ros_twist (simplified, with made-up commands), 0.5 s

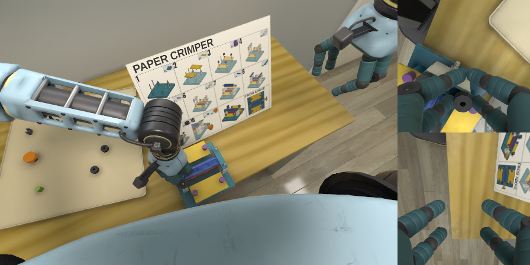R 322 -343 305, 0 0 -100, 97 24 0, 40, tips 19 -28 131, 19 28 131, -19 28 131, -19 -28 132. L 265 26 98, -7 7 -100, 76 65 -1, 0, tips 19 10 128, 19 -6 127, -19 -18 131, -19 16 130. Base. Head -13 63. Camera 114 -16 601, 44 -10 -89, -22 -98 0

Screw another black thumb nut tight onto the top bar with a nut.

right_twist: {linear: {x: 0.000, y: 0.000, z: 0.000}, angular: {x: 0.00, y: 0.00, z: 0.00}}
right_gripper: {position: 0.040}
right_thumb: {thumb_x: 0.000, thumb_y: 0.000, thumb_z: 0.000}
right_index: {index_x: 0.000, index_y: 0.000, index_z: 0.000}
right_middle: {middle_x: 0.000, middle_y: 0.000, middle_z: 0.000}
right_ring: {ring_x: 0.000, ring_y: 0.000, ring_z: 0.000}
left_twist: {linear: {x: 0.034, y: 0.004, z: 0.001}, angular: {x: -0.01, y: 0.01, z: -2.03}}
left_gripper: {position: 0.000}
left_thumb: {thumb_x: 0.000, thumb_y: -0.004, thumb_z: -0.001}
left_index: {index_x: 0.000, index_y: 0.005, index_z: 0.000}
left_middle: {middle_x: 0.000, middle_y: 0.007, middle_z: -0.003}
left_ring: {ring_x: 0.000, ring_y: -0.007, ring_z: -0.002}
cmd_vel: {linear: {x: 0.000, y: 0.000}, angular: {z: 0.000}}
head: {pan: 0.00, tilt: 0.00}
